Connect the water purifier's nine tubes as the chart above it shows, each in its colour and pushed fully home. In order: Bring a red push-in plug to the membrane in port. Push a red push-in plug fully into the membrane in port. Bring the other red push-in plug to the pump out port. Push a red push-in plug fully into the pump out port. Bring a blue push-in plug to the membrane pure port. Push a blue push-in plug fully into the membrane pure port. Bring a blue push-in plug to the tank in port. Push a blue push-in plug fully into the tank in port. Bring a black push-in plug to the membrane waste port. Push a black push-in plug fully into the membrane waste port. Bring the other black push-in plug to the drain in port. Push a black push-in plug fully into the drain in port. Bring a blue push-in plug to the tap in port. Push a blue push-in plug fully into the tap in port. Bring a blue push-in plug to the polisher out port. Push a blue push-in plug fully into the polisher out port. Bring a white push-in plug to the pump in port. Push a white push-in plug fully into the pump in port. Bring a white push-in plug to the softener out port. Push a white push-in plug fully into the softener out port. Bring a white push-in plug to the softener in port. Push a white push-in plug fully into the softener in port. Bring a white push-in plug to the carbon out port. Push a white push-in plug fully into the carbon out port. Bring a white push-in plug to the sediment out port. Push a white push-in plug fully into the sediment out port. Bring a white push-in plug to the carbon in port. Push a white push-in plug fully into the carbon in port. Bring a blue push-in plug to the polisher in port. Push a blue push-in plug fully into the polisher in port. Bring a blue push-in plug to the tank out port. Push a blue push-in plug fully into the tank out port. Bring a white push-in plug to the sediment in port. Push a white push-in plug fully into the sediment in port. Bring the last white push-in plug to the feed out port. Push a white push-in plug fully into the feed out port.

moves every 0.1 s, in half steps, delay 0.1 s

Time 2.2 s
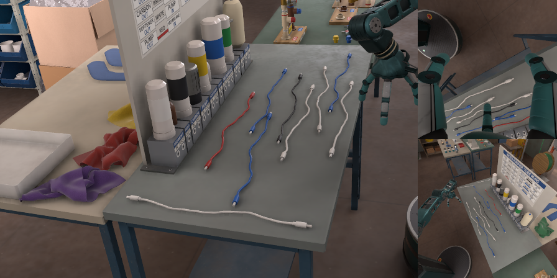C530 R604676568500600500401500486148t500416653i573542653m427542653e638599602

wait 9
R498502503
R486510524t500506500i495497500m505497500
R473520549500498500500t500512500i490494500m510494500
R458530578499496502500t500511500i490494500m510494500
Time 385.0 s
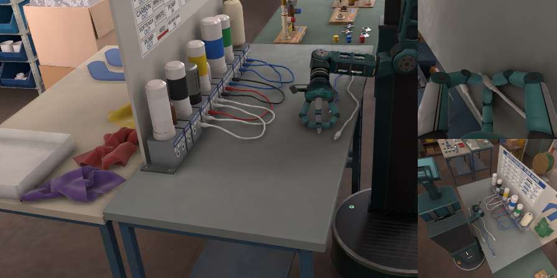C530 R565714610488582444517557580021t500481637i516509636m484509636e640677644

Rt500506500i496498501m504498501
Ri496498500m504498500
Rt500504500i496498500m504498500
Rt500502498i496498497m504498497
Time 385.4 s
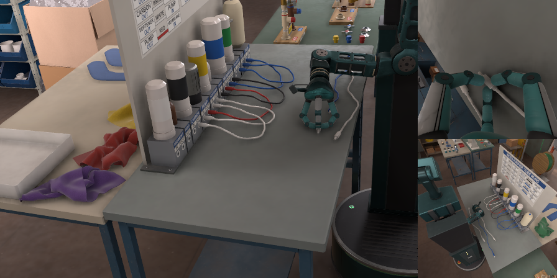C530 R565714610488582445517557581014t500486637i514508637m486508637e640677644

hold
R501506498
R501490498i496497496
R501470498i495497496m505497496
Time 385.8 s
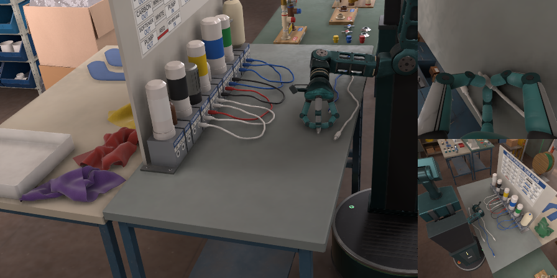C530 R565714610488582445517557581012t500487635i513508636m487508636e640677644

R501444498i494497496m506497496
R500428500t500501499i493496495m507496495
R500422500t500502499
R500426500i492496494m508496494
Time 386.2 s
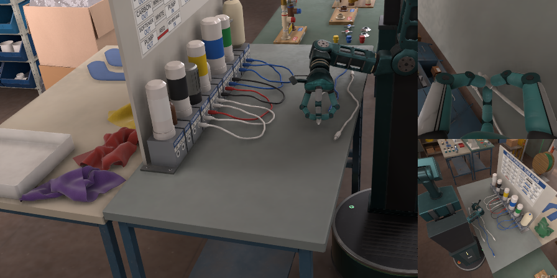C530 R565704610488582444517557580012t500488635i513508636m487508636e639677644

R500440500t500502499i491495493m509495493
R500456500i490495493m510495493
R500476500t500502499i489495492m511495492
Ri489494492m511494492
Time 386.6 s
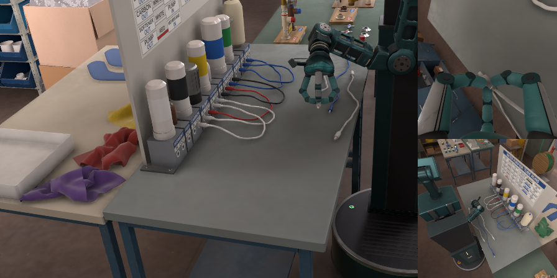C530 R565691610488582444517557580011t500489633i513508636m487508636e636677645

R500500500i488494491m512494491
Rt500502500i487494490m513494490
Ri486494490m514493490
Rt500502500i486493489m514493489
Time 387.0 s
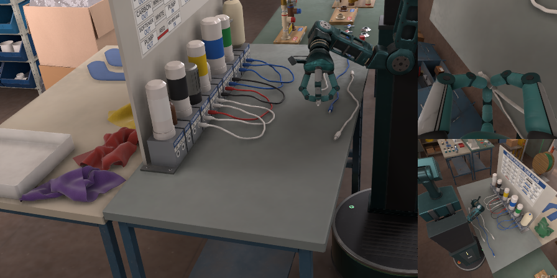C530 R565690610488582444517557580011t500490633i513508636m487508636e635677645

Ri485493488m515493488
Rt500502499i484493487m516492486
Ri483492486m517492486 B503500500
Rt500503499i483492485m517492485 B509500500
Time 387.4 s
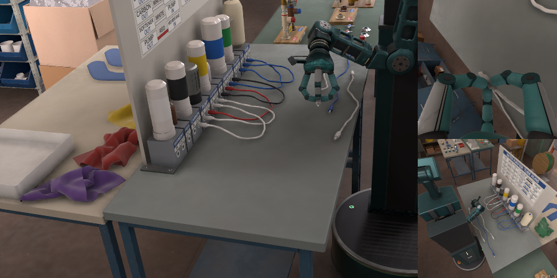C530 R565690610488582444517557580010t500491633i513508636m487508636e635677645

Ri482492485m518492484 B518500499
Ri481492485m519491484 B526500499
Ri481492483m519491483 B534500498
Rt500502500i481492483m520491482 B540500498
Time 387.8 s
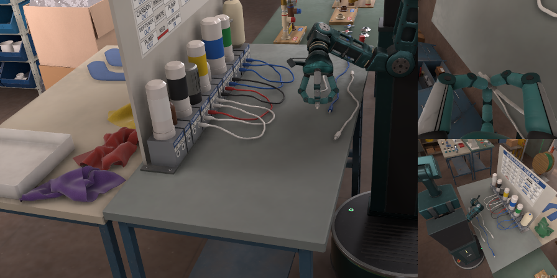C530 R563690604488582444517557580009t500492632i513508636m487508636e633677638

Rt500501501i481492483m519492483 B547500498
Ri481492483m519492483 B553500498
Rt500501502i481492483m519492483 B559500497
Rt500500502i481493483m519493483 B564500497
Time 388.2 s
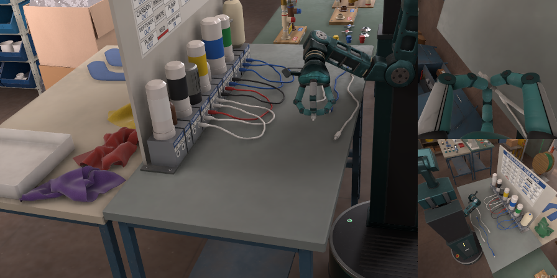C530 R557690586488582444517557580009t500492632i513508636m487508636e627677620

Ri481493484m519493484 B567500497
Rt500500502i482494484m518493484 B570500498
Ri482494484m518493483 B572500498
Rt500499502i481494484m519493483 B572500498
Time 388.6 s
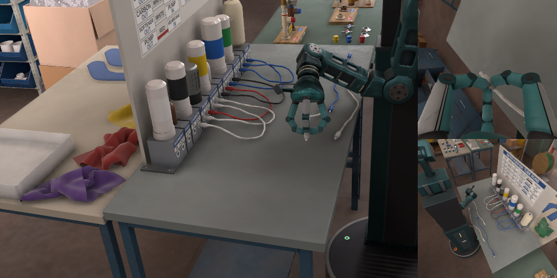C530 R549690563488582444518557580009t500492633i513508636m487508636e618677593

Rt500499503i481494484m519493484 B573500497
Ri481494484m518494484 B572499497
Ri481494484m518494484 B570499497
Ri482494485m518494485 B567500499
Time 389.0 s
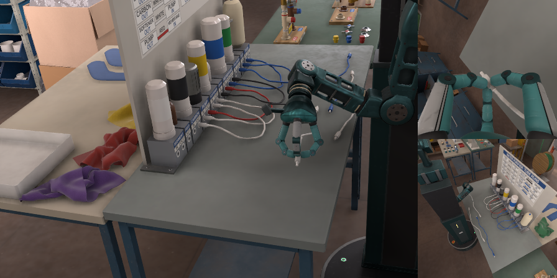C530 R537690531487582445519557580010t500491634i513508636m487507636e608677564

Ri483495486m517494486 B564500500
Ri483495486m517495486 B559500499
Rt500500501i484495487m516495487 B554500498
Rt500499501i484496488m516495487 B548500499
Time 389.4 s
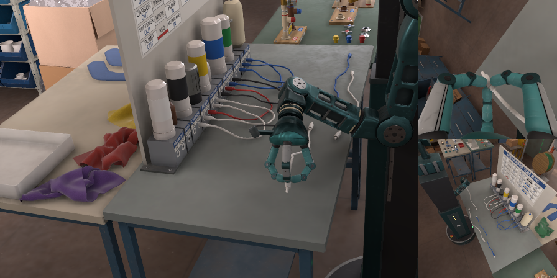C530 R528690505487582445519557580010t500490635i513507636m487507635e599677538

Ri484496487m516496487 B541500499
Ri484496488m516496488 B535500499
Ri484496488m516495487 B527500499
Rt500502499i482495486m518494485 B519500499
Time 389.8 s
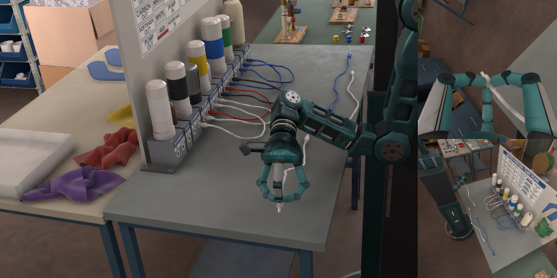C530 R522690488487582445519557580011t500488636i513507635m487507635e593677521

Ri482495485m518494485 B511500500
Ri483495486m517495486
Ri483495487m517495486
Ri483495487m517495486
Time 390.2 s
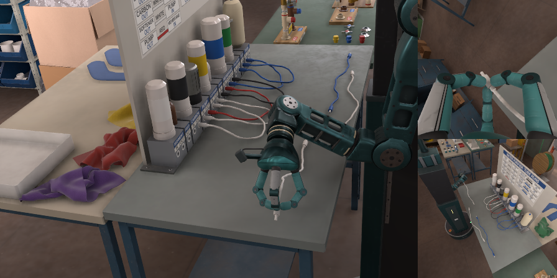C530 R520690483487582445520557580011t500488636i513507635m487507635e591677516

Ri482495486m517495486
Ri482495486m517495486
Ri482495486m517495486
Ri483495487m517495486
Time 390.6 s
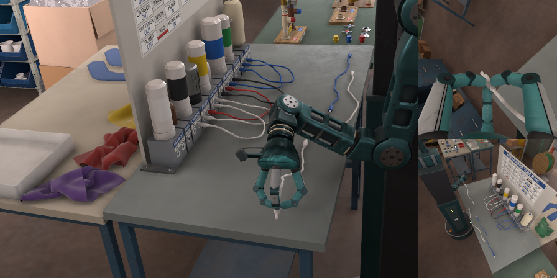C530 R520690483487582445519557580011t500488636i513507635m487507635e591677516

Ri482495487m517495486
Ri482495487m518495486
Ri482495486m518495486
Ri482495486m518495486
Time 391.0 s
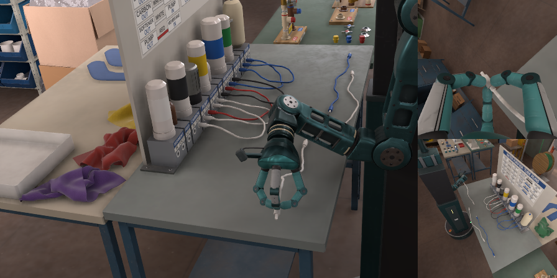C530 R520690483487582445519557580011t500488636i513507635m487507635e591677516

Ri482495486m518495486
R500510500i482495486m518495486e500510500
R500524500t500503498i482495486m518495486e500526500
R500538500i482496486m518495486e500540500
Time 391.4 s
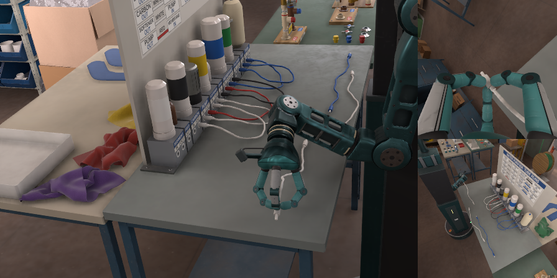C530 R520690483487582445519557580011t500488636i513507635m487507635e592677516

R500542500i482496486m518495486e500544500
R500536500i482495486m518495486e500538500
R500522500i482495486m518495486e500524500
Ri482495486m518495486
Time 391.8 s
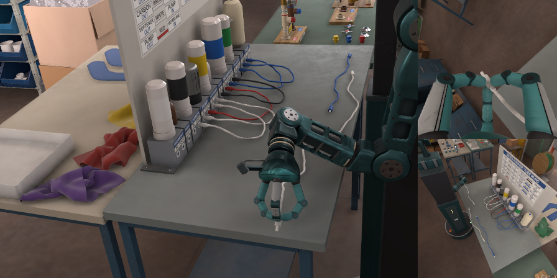C530 R520699483487582445519557580011t500488636i513507635m487507635e592686516

Ri482495486m518495486
Ri482495486m518495486
Ri482496486m518495486
Ri482496486m518495486
R495500513500506500500i482496486m518495486
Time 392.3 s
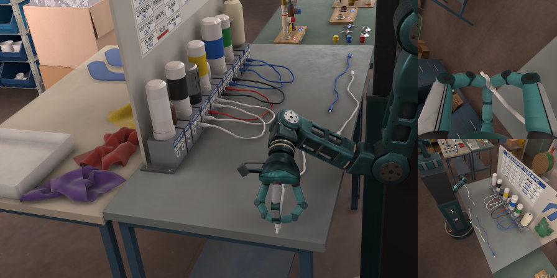C530 R520700483486582445519557580011t500488636i513507635m487507635e591687516

R486500531497516501500i482495486m518495486
R476498553493530503500i482495486m518495486
R466498573492540505500i482496486m518495486
R461500586495546504500i482496487m518495486
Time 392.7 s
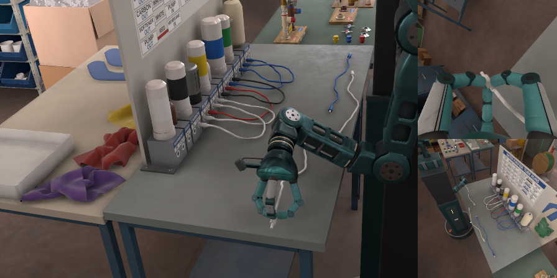C530 R517700489480581445528559576011t500488636i513507635m487507635e593687516

R458502589497550505500i482496487m518495486
R459500592497550505500i481495486m519495485
R460500595498550503500i481495485m519495485
R459500597498550503500i481495485m519495485
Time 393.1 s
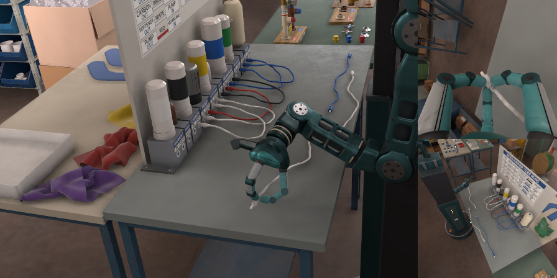C530 R509700506461578451547563562011t500489635i513507635m487507635e596687517

R461500598498552503500i481495486m519495485
R461502598500552504500i481496486m519495485
R462502599501550503500i481496486m519495485
R462500599501550503500i481495485m519495485
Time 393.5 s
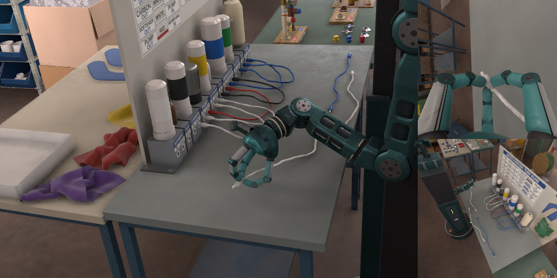C530 R499700530442575469566566536011t500489635i513507635m487507635e596687518

R463500601500552504500i481495485m519495485
R465502602500552504500i481496486m519495485
R464504604501550505500i481496486m519495485
R465504602501550505500i481496486m519495485
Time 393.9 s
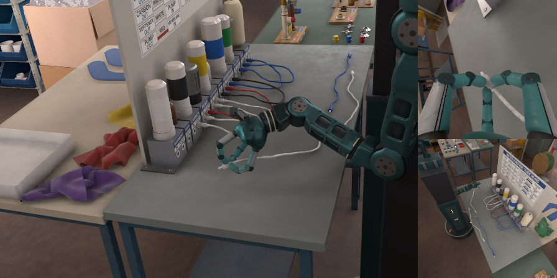C530 R492700549434574488573567513011t500489635i513507635m487507635e594687520

R465504602500548507500i481495485m519495485
R457510596502542508500i481496486m519495485
R446520587502536508500i481496486m519495485
R443524564503524507500i480495485m519495485
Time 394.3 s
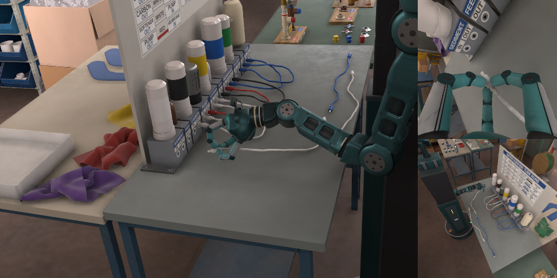C530 R485701572431571512570570488011t500489635i513507635m487507635e588686525

R449520539502514504500i480495484m520495484
R465514519i480495485m520495484
R484506507i481496486m519495485
Ri481496486m519495485
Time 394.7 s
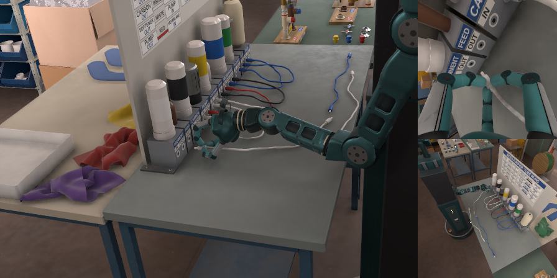C530 R473706585431568523565573478011t500489635i513507635m487507635e579683530

Ri481496485m519495484
Ri480495485m520495484
Ri480495485m520495484
Ri480496485m519495484
Ri481496486m519495485
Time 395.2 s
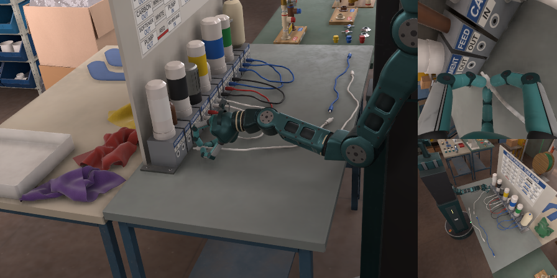C530 R473706585431568524565573478011t500489635i513507635m487507635e579683530

Ri481496486m519495485
R493498500501500503500i480496485m520495484
R481498500504500509500i480496485m520495484
R470498503505500515500i480496485m520495484
R466500506506500517500i480496486m519495485
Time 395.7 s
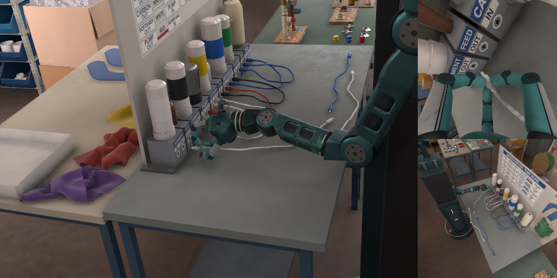C530 R471706585429566524562575479011t500489635i513507635m487507635e578682530

R475498506505500512500i481496486m519495485
R488498505i480496486m520495485
R497498501501500503500i480496485m520495484
R500500500t500502499i480496485m520495484
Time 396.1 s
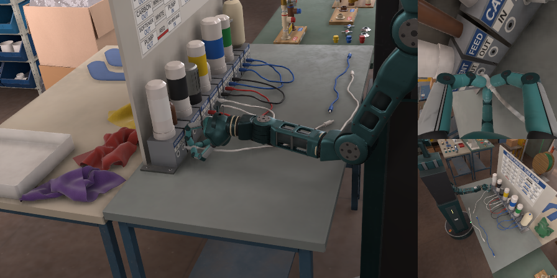C530 R466706586424559526556581481011t500489635i513507635m487507635e575681532

R497500501i481496486m519496485
Ri480496486m519496485
R495500501i480496485m520495484
R493500503i480496485m520495484
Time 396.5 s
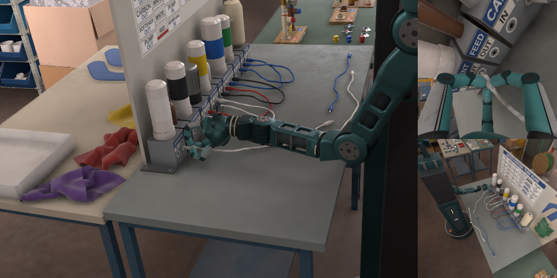C530 R465706586423558526555581481011t500489635i513507635m487507635e574681532

Ri479496484m521495483
Rt500503499i478495483m522494482
Ri479495483m521495482
Ri479496484m521495483
Ri480496485m520495484
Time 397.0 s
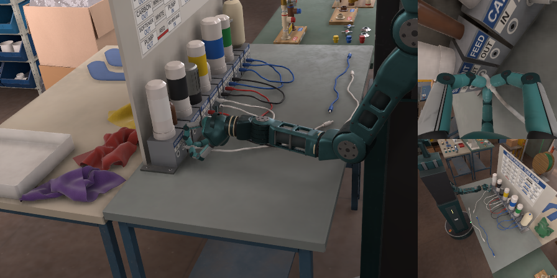C530 R465706586423558526555581481011t500489635i513507635m487507635e574681532

R495500501i479496484m521495483
R489500503500502500500i479496484m521495483
R487500502i479495484m521495483
Ri479495484m521495483
Ri479495484m521495483
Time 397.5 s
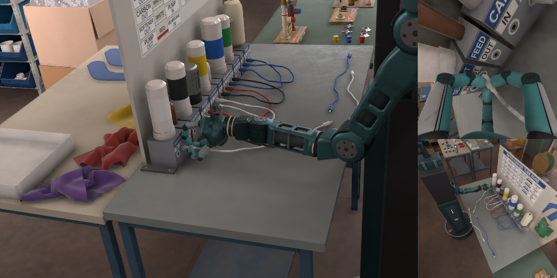C530 R464706587423558527555581481011t500489635i513507635m487507635e573680533

Ri478495483m522494482
Ri478495483m522495482
Rt500502499i488496492m512496492
R497500501t500501500i499500500m501500500
Rt500499500i501500500m499500500
Rt500498500i501501500m499501500
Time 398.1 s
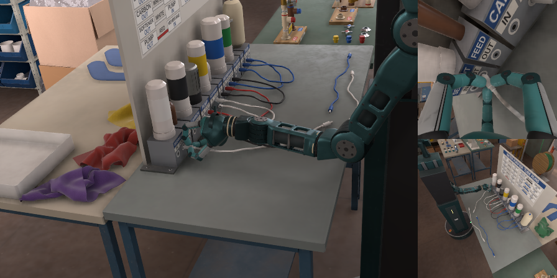C530 R463706587423558527555581481011t500489635i513508636m487508635e573680532

Rt500496500i502501500m498501500
Ri502501500m498501500
R504500498501500503500t500497500i502501500m498501500
R508502495502498508500
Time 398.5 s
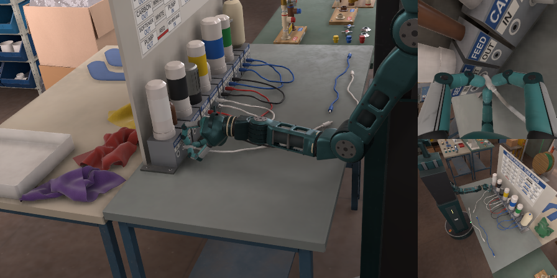C530 R463706587423558527555581481016t500486635i515509636m485509635e573680533

R513502494505498512500m501500500
R516502496505500512500
R513500498504500509500t500498501i499500500
Rm499500500
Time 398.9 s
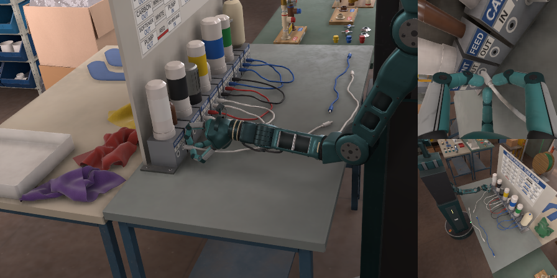C530 R466706586419551528549586483018t500484635i516509636m485509635e575681531

R502500501t500498501i500500501m499501501
hold
Rt500499501
hold
Rt500505500i496497500m504498500
Rt500505500
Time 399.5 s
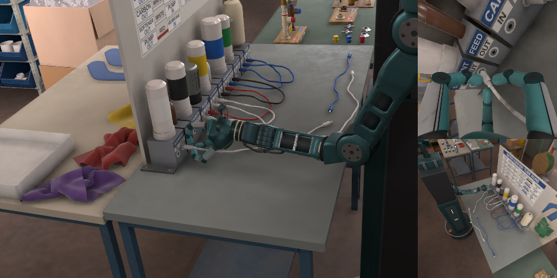C530 R466706586418550528548586484020t500482636i516509637m484509636e576682531

Rt500505500i495497500m504498500
Rt500504500i495497500m504498500
Rt500501500i498499500m502499500
Rt500503497i494497495m506497496
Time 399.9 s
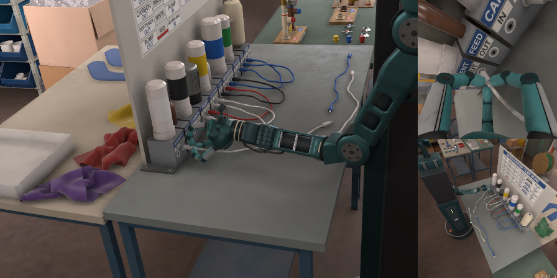C530 R466706586418550528548586484010t500487636i512507637m488507636e576682531

Rt500510492i485491487m515492488
Rt500515488i479488480m521488481
Rt500513491i481489484m518489484
Rt500511493i483490485m517490485
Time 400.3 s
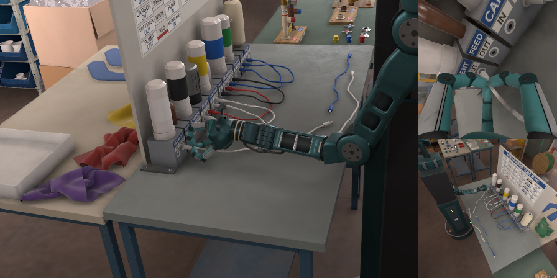C530 R466705586418550528548586484006t500490634i510506636m490506636e576682531

Rt500508495i482490484m518490484
hold
R495500501t500507496i483490486m517490486
R489500503t500507497i484491487m516491487
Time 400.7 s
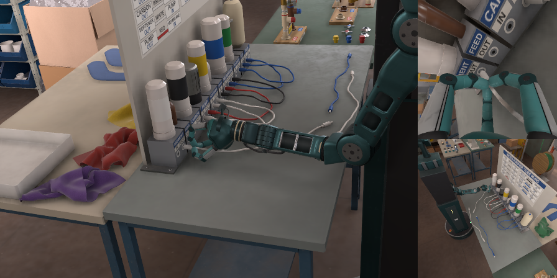C530 R466706586418550528548586484003t500494632i510506636m490506636e576682531

R484500504t500506497i485491488m515491488
R481500505t500505498m514492489
R477498507i486492489
R472498509
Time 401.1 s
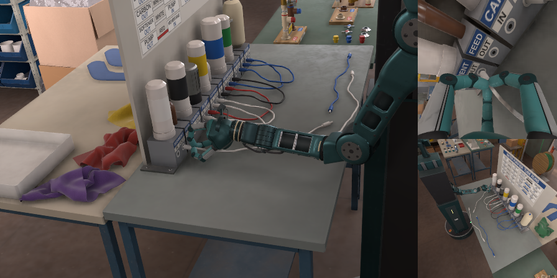C530 R466706586418550528548586484003t500494632i510506636m490506636e575681531

R474500508
Rt500506498i485491489m515491489
Rt500507497i483490487m516491487
Rm517490487
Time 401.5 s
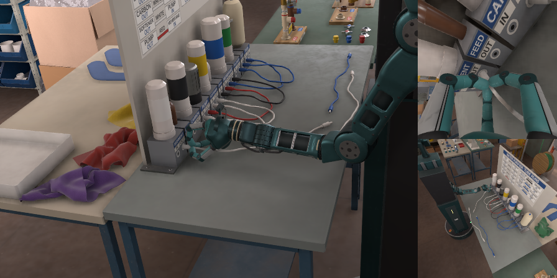C530 R465706586418550528548586484003t500494631i510506635m490506636e574681532

hold
hold
R498494499t500505498i485491489m515491489
R518484492502498501500t500498501i493496494m507496494
R538468490509494501500t500490503i503502498m497502498
